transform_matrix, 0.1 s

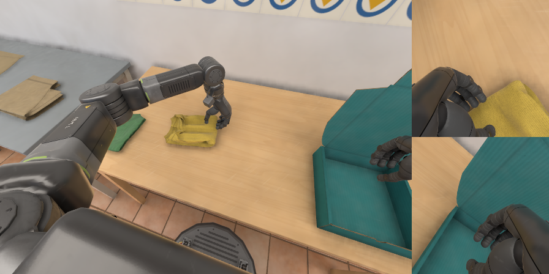R 377 -317 202, 0 0 -100, 100 0 0, 26, tips 15 26 124, 21 68 125, 4 67 126, -13 67 122, -28 70 109. L 506 141 70, -8 42 -91, -17 89 42, 35, tips 15 -22 124, 21 -72 125, 4 -72 125, -12 -73 122, -27 -74 109. Base. Head 18 51. Camera 87 23 566, 56 20 -80, 32 -95 -2
right matrix: -0.001 1.000 -0.004 0.377 1.000 0.001 -0.004 -0.317 -0.004 -0.004 -1.000 0.202; gripper: 0.026; thumb: 0.015 0.026 0.124; index: 0.021 0.068 0.125; middle: 0.004 0.067 0.126; ring: -0.013 0.067 0.122; little: -0.028 0.070 0.109
left matrix: -0.982 -0.169 -0.084 0.506 -0.189 0.889 0.416 0.141 0.005 0.425 -0.905 0.070; gripper: 0.035; thumb: 0.015 -0.022 0.124; index: 0.021 -0.072 0.125; middle: 0.004 -0.072 0.125; ring: -0.012 -0.073 0.122; little: -0.027 -0.074 0.109
base: 0.000 0.000 0.000
head: 0.322 0.888

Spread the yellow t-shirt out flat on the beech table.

right matrix: -0.001 1.000 -0.004 0.377 1.000 0.001 -0.003 -0.317 -0.003 -0.004 -1.000 0.202; middle: 0.004 0.068 0.126; little: -0.028 0.069 0.109
left matrix: -0.982 -0.166 -0.092 0.509 -0.189 0.869 0.457 0.128 0.004 0.466 -0.885 0.057; little: -0.027 -0.075 0.109
